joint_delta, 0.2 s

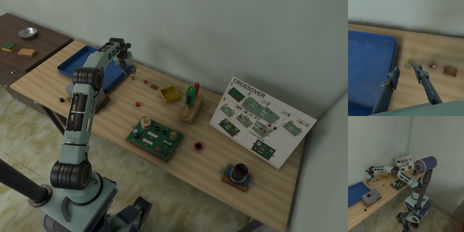R joints -22 58 -2 50 2 52 -3, 740 273 79, 32 12 -94, 39 -92 2, 45. Torso joints 282. Base. Camera -67 -461 1010, 54 27 -80, 46 -89 1

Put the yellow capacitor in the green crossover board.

R501504500499500497499500
